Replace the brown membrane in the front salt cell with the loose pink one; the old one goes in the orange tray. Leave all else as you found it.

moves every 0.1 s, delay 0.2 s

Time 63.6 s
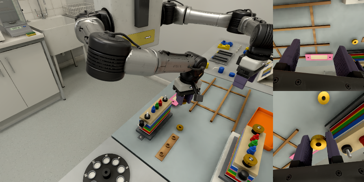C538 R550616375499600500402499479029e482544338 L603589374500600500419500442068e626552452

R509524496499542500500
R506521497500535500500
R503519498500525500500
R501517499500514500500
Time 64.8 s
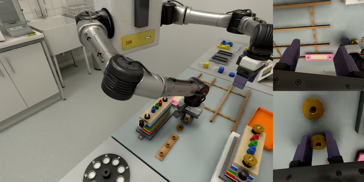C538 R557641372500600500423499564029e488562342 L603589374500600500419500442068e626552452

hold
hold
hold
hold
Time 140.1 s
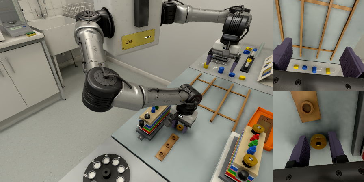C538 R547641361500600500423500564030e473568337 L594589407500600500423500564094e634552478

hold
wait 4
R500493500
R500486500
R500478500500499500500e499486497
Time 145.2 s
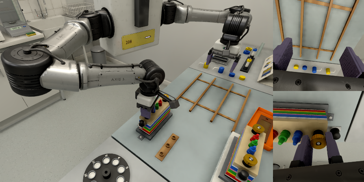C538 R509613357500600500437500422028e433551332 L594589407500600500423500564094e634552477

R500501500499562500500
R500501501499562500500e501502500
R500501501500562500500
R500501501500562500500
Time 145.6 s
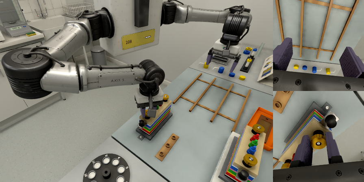C538 R509613357500600500400500501028e433552332 L594589407500600500423500564094e634552478

R500501501500562500500
R500501500500561500500e498503500
R500501500500562500500
R500501500500562500500
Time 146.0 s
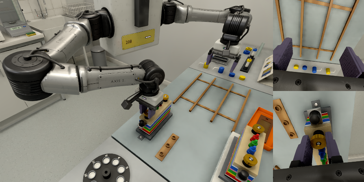C538 R509613357500600500439500579028e432554333 L594589407500600500423500564094e634552478

R500501500500562500500
R500501500499562500500e499504500
R500501500499562500500
R500501500500562500500
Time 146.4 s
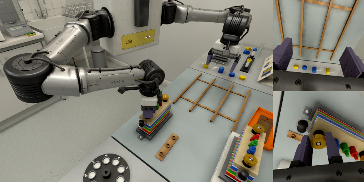C538 R509613357500600500524500597028e432556333 L594589407500600500423500564094e634552478

R500501500499562500500
R500501500499562500500e499503500
R500501500500562500500
R500501500500562500500
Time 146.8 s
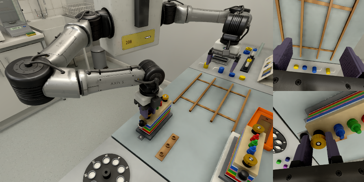C538 R509613357500600500586500552028e432558333 L594589407500600500423500564094e634552478

R500501500499562500500
R500501500499560500510e501505501
R500501500500553500507
R500501500500538500500
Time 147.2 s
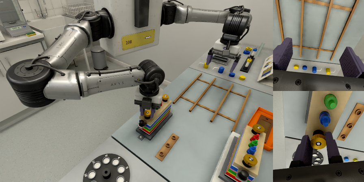C538 R509613357500600500590500455028e432560333 L594589407500600500423500564094e634552477

R500501500500499500500
R500501500500461500500e500495499
R500500500500442500500
R500499500500438500500
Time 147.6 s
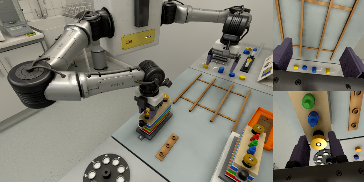C538 R509614358500600500587500451038e432561333 L594589407500600500423500564094e634552477

R500500500500438500500e500492499
R500500500500438500500
R500500499500438500500
R500500500501438501500
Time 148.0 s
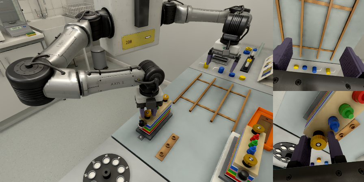C538 R509614357500600500592500538035e432558333 L594589407500600500423500564094e634552478

R500500500500438501500
R500500500500438500500e500493499
R500500500500438500500
R500500500500439500500
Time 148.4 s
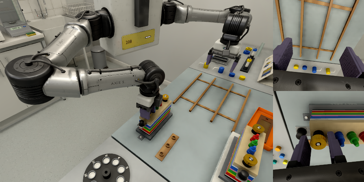C538 R509614357500600500527500596035e432556333 L594589407500600500423500564094e634552478

R500499500501438500500
R500500500501438500500e502494500
R500500500500438500500
R500500500500439500500
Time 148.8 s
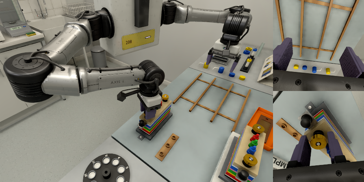C538 R509614357500600500451500587035e432555333 L594589407500600500423500564094e634552478

R500500500500438500500
R500500500500438500500e501492499
R500500500500438500500
R500499500500438500500
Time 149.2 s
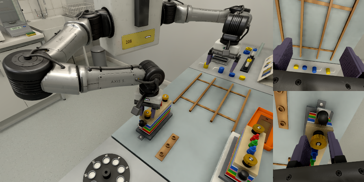C538 R509614357500600500401500516035e433553332 L594589407500600500423500564094e634552478

R500499500500438500500
R500500500500438500500e501496500
R500501500500439500500
R500500500500442500465
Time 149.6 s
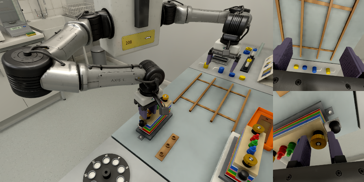C538 R509614357500600500434500425035e433551332 L594589407500600500423500564094e634552477

R500501500500458500500
R500500500500481500500
R500500500500515500500e501497499
R500500500500544500500
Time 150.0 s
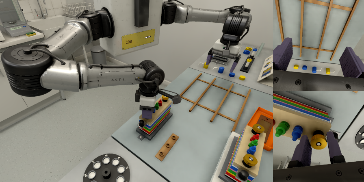C538 R509614357500600500487500401029e433550332 L594589407500600500423500564094e634552477

R500500500500559500500
R500500500500562500500
R500500500500562500500e498504500
R500500500500562500500
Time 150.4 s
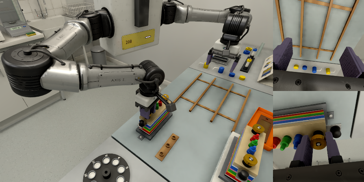C538 R509614357500600500432500427028e433550332 L594589407500600500423500564094e634552478

R500500500500562500500
R500500500500562500500e498503500
R500500500500562500500
R500500500499562500500
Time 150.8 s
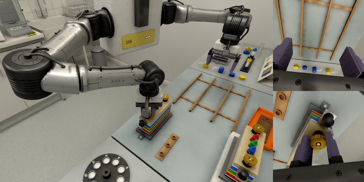C538 R509614357500600500400500508028e433553332 L594589407500600500423500564094e634552478

R500500500499562500500e499503500
R500500500500562500500
R500500500500562500500
R500500500500562500500
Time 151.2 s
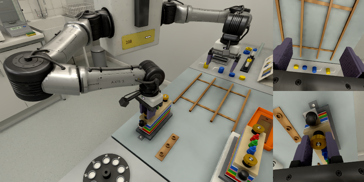C538 R509614357500600500445500583028e433554333 L594589407500600500423500564094e634552478

R500500500499562500500e499503500
R500500500499562500500
R500500500499562500500
R500500500499562500500e498504500
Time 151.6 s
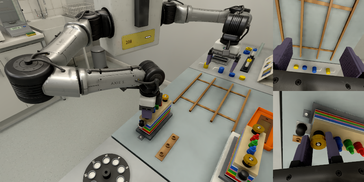C538 R509614357500600500542500591028e432557333 L594589407500600500423500564094e634552478

R500500500499562500500
R500500500499562500500
R500500500499562500500e501504501
R500500500499562500500
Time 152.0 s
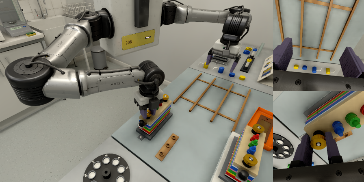C538 R509614357500600500597500524028e432559333 L594589407500600500423500564094e634552477

R500500500500562500500
R500500500500558500510e499503500
R500500500500542500507
R500500500500523500500
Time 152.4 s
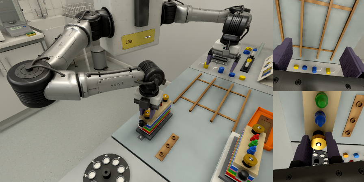C538 R509614357500600500580500440028e431561333 L594589407500600500423500564094e634552477

R500500500500510500500
hold
hold
hold
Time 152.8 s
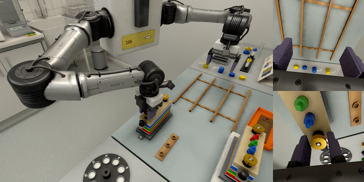C538 R509614357500600500565500424035e431561333 L594589407500600500423500564094e634552477

hold
R500500500500475500500
R500500500500450500500
R500499500500439500500
R500499500500438500500e501492499
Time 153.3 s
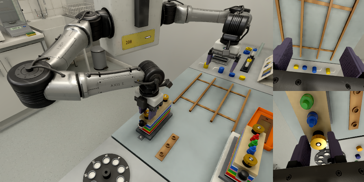C538 R509614357500600500581500442035e431561333 L594589407500600500423500564094e634552477

R500500500500438501500
R500500500500438501500
R500500500501439500500
R500500500501438500500e499492499
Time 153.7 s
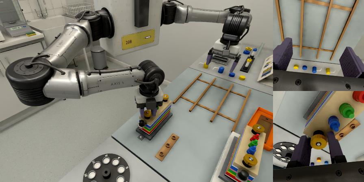C538 R509614357500600500596500527035e432559333 L594589407500600500423500564094e634552477

R500500500500438500500
R500499500500439500500
R500500500500439500500
R500500500500438500500
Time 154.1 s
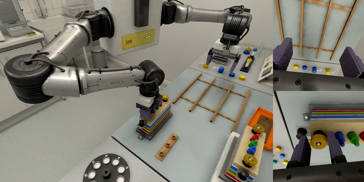C538 R509614357500600500539500592035e432556333 L594589407500600500423500564094e634552478

R500500500500438500500e501492499
R500499500500438501500
R500499500500438501500
R500499500500439500500
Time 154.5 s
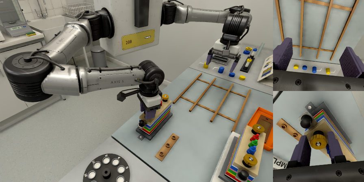C538 R509614357500600500452500588035e432555333 L594589407500600500423500564094e634552478

R500500500501439500500e502494500
R500500500500438500500
R500500500500438500500
R500500500500438500500
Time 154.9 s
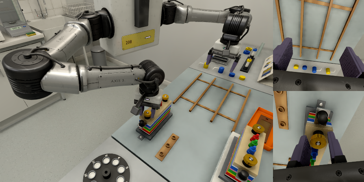C538 R509614358500600500402500518035e433553332 L594589407500600500423500564094e634552477

R500499500500438500500e502495500
R500500500500438500500
R500500500501439500500
R500500500501442500465e501496499
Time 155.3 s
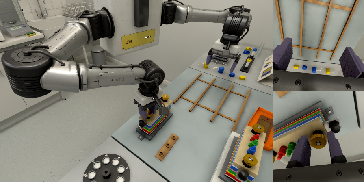C538 R509614357500600500433500426035e433550332 L594589407500600500423500564094e634552478

R500499500500458500500
hold
R500500500500516500500
R500501500500545500500
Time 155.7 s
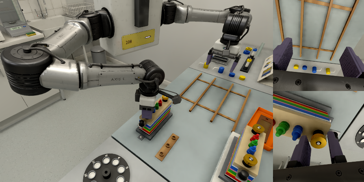C538 R509613357500600500486500401035e433549332 L594589407500600500423500564094e634552478

R500501500500559500500e500502500
R500501500500562500500
R500501500499562500500
R500501500499562500500
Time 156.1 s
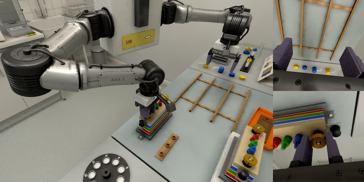C538 R509613357500600500430500429029e433550332 L594589407500600500423500564094e634552478

R500501500500562500500e499503500
R500501500500561500500
R500501500500562500500
R500501500500562500500
